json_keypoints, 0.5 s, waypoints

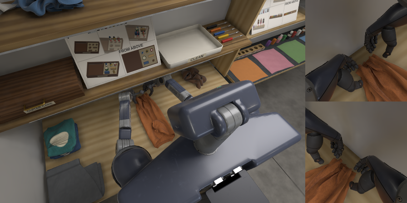R 649 -77 63, -7 21 -97, 95 30 -1, 40, tips 15 19 124, 21 74 125, 4 74 125, -13 75 122, -28 77 109. L 633 33 60, -5 -21 -98, -98 20 1, 40, tips 15 -19 125, 21 -74 125, 4 -75 125, -13 -75 122, -27 -77 109. Base. Camera -43 194 1063, 50 -22 -84, -43 -90 -1
{"right": {"points": [657.9, -102.7, 180.0, 620.6, -86.3, 63.3, 677.6, -68.5, 62.8], "thumb": [15.1, 19.5, 124.4], "index": [21.0, 74.0, 125.2], "middle": [4.4, 74.3, 125.1], "ring": [-12.5, 74.6, 121.8], "little": [-28.0, 77.0, 109.2]}, "left": {"points": [639.3, 58.7, 177.3, 603.4, 39.4, 60.5, 662.1, 27.2, 59.9], "thumb": [15.0, -19.4, 124.6], "index": [20.7, -74.3, 125.4], "middle": [4.0, -74.7, 125.1], "ring": [-12.9, -74.9, 121.9], "little": [-27.4, -76.6, 109.2]}, "base": [0.0, 0.0, 0.000]}

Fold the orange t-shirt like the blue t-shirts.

{"right": {"points": [658.3, -98.7, 170.1, 620.9, -82.6, 53.3, 678.0, -64.7, 52.8], "thumb": [15.2, 19.3, 124.4], "index": [20.9, 73.7, 125.6], "middle": [4.1, 73.8, 124.6], "ring": [-12.5, 74.7, 121.8], "little": [-28.0, 77.2, 109.1]}, "left": {"points": [645.0, 55.0, 170.6, 610.2, 34.3, 53.7, 669.0, 23.4, 53.4], "thumb": [15.1, -19.2, 124.7], "index": [20.6, -73.9, 126.0], "middle": [4.0, -74.4, 125.8], "ring": [-12.9, -74.2, 122.0]}, "base": [0.0, 0.2, 0.000]}
